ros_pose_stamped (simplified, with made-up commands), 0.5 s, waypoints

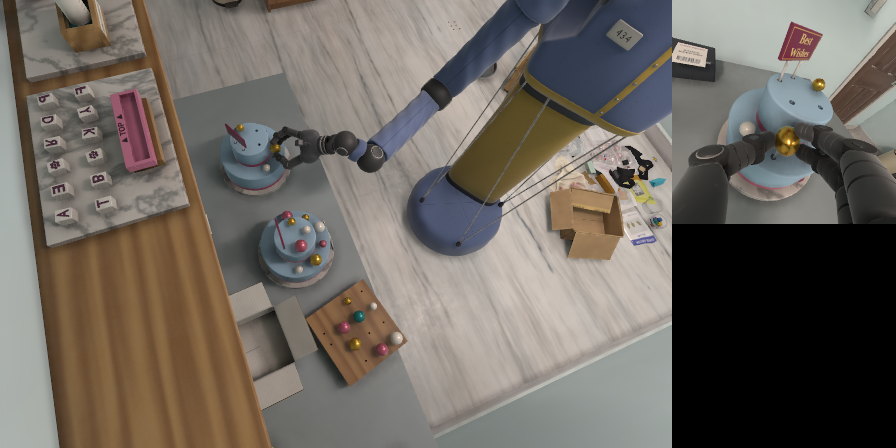R 694 -724 173, 32 -80 -51, -78 -53 33, 22, tips 0 -21 175, 15 22 177, -15 26 177. Base. Camera 1157 -250 1262, -31 -13 -94, -57 82 7
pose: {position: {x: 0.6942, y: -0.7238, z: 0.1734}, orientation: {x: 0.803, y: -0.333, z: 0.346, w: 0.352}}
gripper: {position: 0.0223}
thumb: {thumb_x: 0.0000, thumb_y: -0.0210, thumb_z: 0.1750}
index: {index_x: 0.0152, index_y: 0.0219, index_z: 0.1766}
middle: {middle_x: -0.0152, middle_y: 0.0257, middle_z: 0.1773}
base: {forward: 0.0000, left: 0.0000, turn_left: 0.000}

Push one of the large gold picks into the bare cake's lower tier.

pose: {position: {x: 0.6941, y: -0.7245, z: 0.1353}, orientation: {x: 0.804, y: -0.333, z: 0.345, w: 0.351}}
gripper: {position: 0.0073}
thumb: {thumb_x: 0.0000, thumb_y: 0.0070, thumb_z: 0.1617}
index: {index_x: 0.0152, index_y: -0.0008, index_z: 0.1677}
middle: {middle_x: -0.0152, middle_y: 0.0005, middle_z: 0.1679}
